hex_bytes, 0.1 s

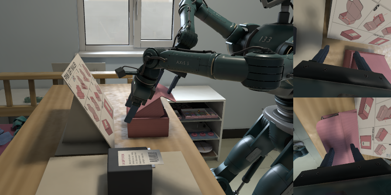R 67 295 1042, -42 91 -3, -91 -42 -8, 51. L -54 326 859, -40 89 22, -3 -25 97, 78. Base. Camera 458, 1 31 95, 100 -2 0

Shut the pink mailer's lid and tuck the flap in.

80080080080080080089386186E84E7D46F47E2442800800800
